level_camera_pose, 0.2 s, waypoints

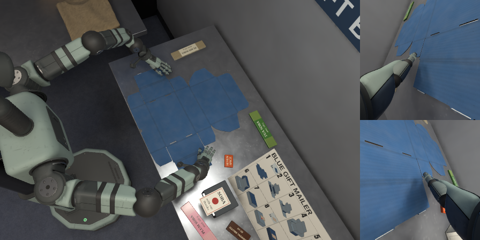R 145 1285 321, -5 100 -7, 50 9 86, 25, tips 47 87 62, 22 121 81, 3 129 86, -15 122 82. L -88 1281 816, -8 100 2, -98 -9 15, 24, tips 47 -87 63, 22 -118 85, 4 -129 86, -15 -121 82. Base. Camera 2097, 4 92 39, 100 -4 0
R536821330495600493550509586025t500500500i500500500m500500500r500500500 L478820454492600502402491515024t500500500i500500500m500500500r500500500 B500500500

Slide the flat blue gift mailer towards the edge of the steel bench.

R536824331495600493550509586025i500501499r500499501 L478823453i500498497
